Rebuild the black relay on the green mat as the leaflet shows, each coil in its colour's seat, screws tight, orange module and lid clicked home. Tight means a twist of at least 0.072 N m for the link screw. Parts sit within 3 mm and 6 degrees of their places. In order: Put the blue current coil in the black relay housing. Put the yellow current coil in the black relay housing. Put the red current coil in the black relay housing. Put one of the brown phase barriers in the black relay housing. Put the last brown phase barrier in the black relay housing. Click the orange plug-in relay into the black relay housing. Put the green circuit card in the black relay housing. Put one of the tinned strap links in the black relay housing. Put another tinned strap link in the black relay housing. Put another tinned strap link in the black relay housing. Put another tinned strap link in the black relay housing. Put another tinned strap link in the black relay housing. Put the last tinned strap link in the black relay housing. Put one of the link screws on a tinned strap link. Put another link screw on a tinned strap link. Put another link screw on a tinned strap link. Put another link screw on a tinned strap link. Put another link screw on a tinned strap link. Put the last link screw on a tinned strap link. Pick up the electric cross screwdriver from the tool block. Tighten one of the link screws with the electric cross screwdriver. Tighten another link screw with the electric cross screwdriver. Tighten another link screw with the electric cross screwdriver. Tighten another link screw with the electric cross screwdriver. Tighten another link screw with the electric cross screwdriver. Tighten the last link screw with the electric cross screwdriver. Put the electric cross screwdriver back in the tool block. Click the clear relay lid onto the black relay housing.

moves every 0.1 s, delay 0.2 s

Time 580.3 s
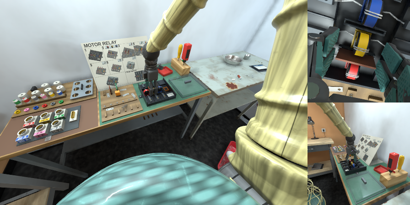C548 R498609380500600500537500407068e556466318

R494479500
R483478500e498496493
R470483500500500500504e487499498
R458490501e474501502
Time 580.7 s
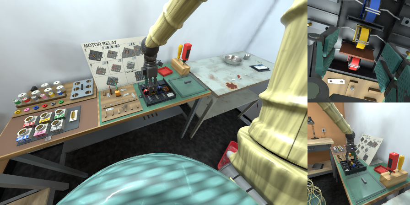C548 R494602380500600500537500407068e557464315

R450495500e465504506
R447499500500500499500e462507507
R448500500
R448500500
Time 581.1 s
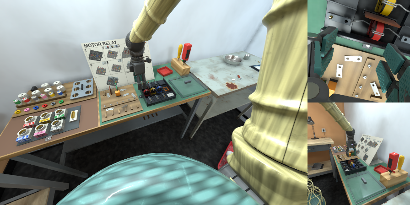C548 R475599380501600500537499407072e543466316

R448499500e465510506
R448500501e466511507
R448501501e465513505
R449500500e465513504
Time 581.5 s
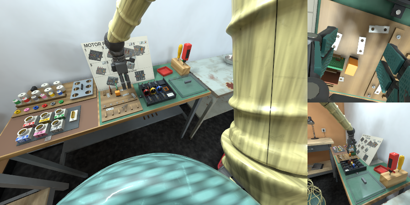C548 R452599380501600500537499407072e526470319

R453502500e467514503
R459504501e470514503
R469508500e477513504
R481509500e485509504
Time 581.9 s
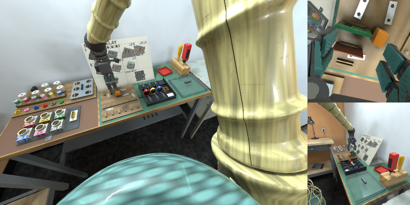C548 R431599380502600500537499407072e512476320

R492508500e492505503
R498504500e498502501
hold
hold
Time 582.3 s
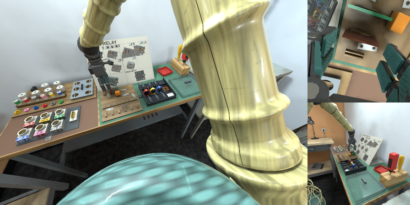C548 R426603380501600500537499407072e507479321

hold
R500506500
R500512500
R500513500
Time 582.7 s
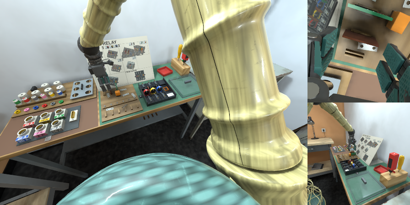C548 R426603380501600500537500407072e507479321

R500511499
R500507499
R500504500
hold
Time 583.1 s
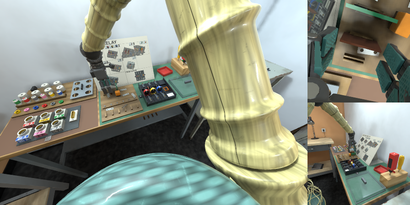C548 R426608380501600500537499407072e505481322

hold
R500500500500500500460
R500500500500500500460
R500500500500500500460
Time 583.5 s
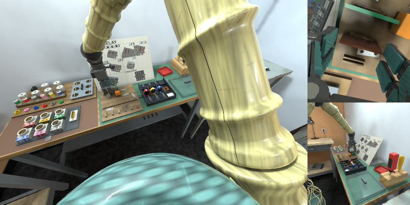C548 R426609380501600500537500407067e505481323

R500500500500500500490
R500500500500500500490
R500500500500500500490
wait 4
R500496499
R500492499e504497499
R500487500e505496498
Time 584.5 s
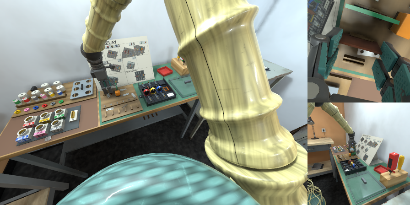C548 R426609380501600500537499407059e505481322

R501483500e506494496
R505474500e511489493
R512465500e518484490
R527463500e529480489
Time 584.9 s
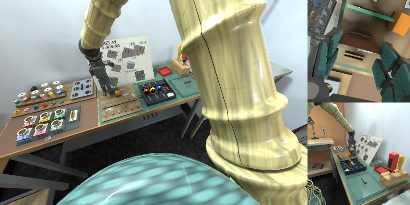C548 R426603380501600500537500407059e507479321

R541468501e538479489
R550477501e543480491
R554485501e543483492
R556491501e543486492
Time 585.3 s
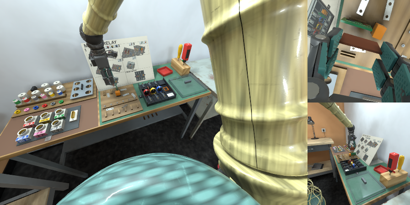C548 R440588381500600500537500407059e524469316

R556495501e542488493
R557499501e541490494
R557502502e540492493
R556506501e538495494
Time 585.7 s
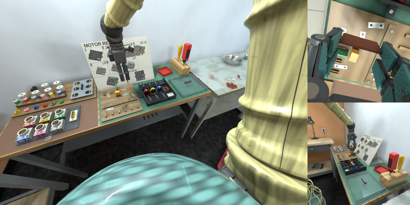C548 R464584381500600500537500407059e543463312

R555510501e536497495
R553517501e532500499
R548525501e527503503
R536531501e516506508
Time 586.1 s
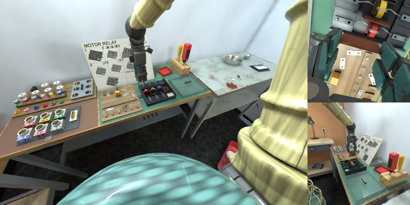C548 R488588381500600500537500407059e559462311

R523533500
R511528500
R504519500
R501509500
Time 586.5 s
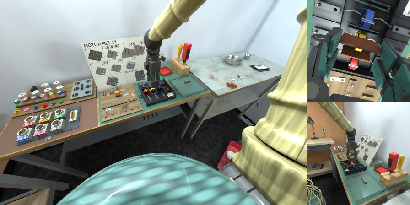C548 R502601382501600499537499407059e563465315

hold
hold
hold
hold
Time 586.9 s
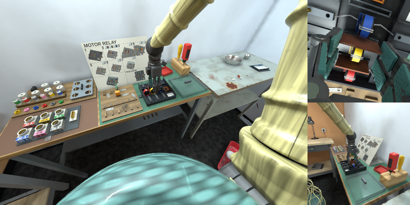C548 R503605382501600500537499407059e562465316

R500502500
R500505500500500501500
R500507499
R500507499
R500506500
